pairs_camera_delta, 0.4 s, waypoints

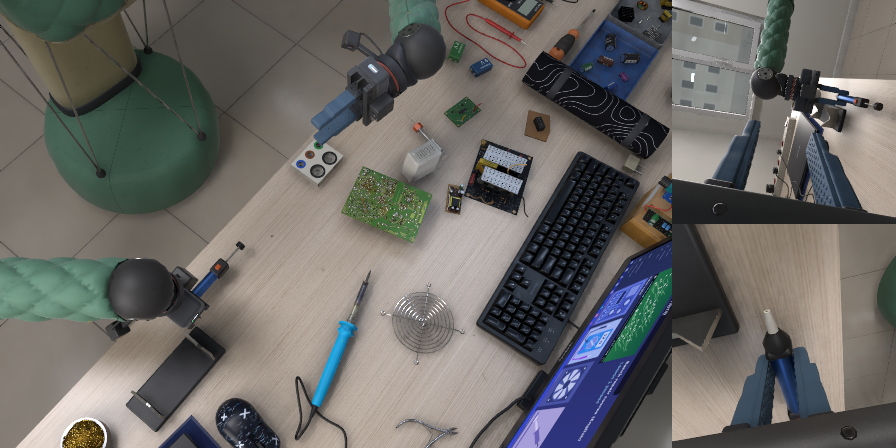R -251 130 1013, 8 19 98, -79 -58 18, 18. L -22 -149 922, -76 63 -18, 4 31 95, 42. Base. Camera 1036, 7 -39 -92

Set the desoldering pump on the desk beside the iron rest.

R: position x=-1 y=+6 z=+16 rotation rx=-0.1 ry=+0.6 rz=-0.8 grip=-18 | L: position x=+0 y=+0 z=+0 | base forward=+0 left=+0 turn_left=+0.0
